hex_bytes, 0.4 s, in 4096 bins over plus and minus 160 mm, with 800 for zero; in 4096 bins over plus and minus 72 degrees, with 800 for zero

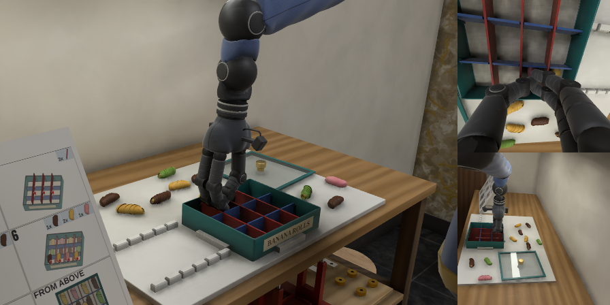R 9 481 1035, -7 99 -7, -67 -10 -74, 0, tips 0 -4 175, 15 4 178, -15 4 177. Base. Camera 533, 2 34 94, 100 -5 0

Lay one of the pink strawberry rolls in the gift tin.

800800800800800800EC080076F82280086680E80087F819800800800
